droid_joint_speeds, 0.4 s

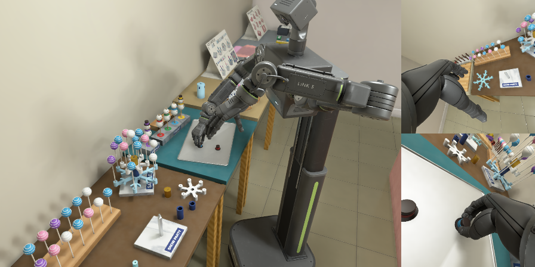R joints 1 60 -44 92 76 -22 -38, 372 -302 4, 0 0 -100, 72 69 0, 16, tips 13 24 105, 20 53 106, 6 53 106, -8 34 55, -18 33 50. L joints 18 113 2 118 103 -64 29, 427 376 532, 0 0 -100, -100 0 0, 81, tips 13 10 103, 18 -89 104, 3 -90 105, -11 -90 102, -24 -88 86. Torso joints 892. Base. Camera 647 1152 1058, -16 -82 -56, -98 18 0

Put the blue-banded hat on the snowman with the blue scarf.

[-0.02, 0.07, 0.03, 0.11, -0.06, -0.02, 0.12, 1.00, 0.003, 0.021, -0.010, -0.003, -0.013, -0.003, -0.001, -0.012, -0.006, 0.000, 0.000, -0.009, 0.002, 0.002, -0.005, 0.00, 0.00, 0.00, 0.00, 0.00, 0.00, 0.00, 0.00, 0.000, 0.000, 0.000, 0.000, 0.000, 0.000, 0.000, 0.000, 0.000, 0.000, 0.000, 0.000, 0.000, 0.000, 0.000, 0.000, 0.000, 0.000, 0.000]
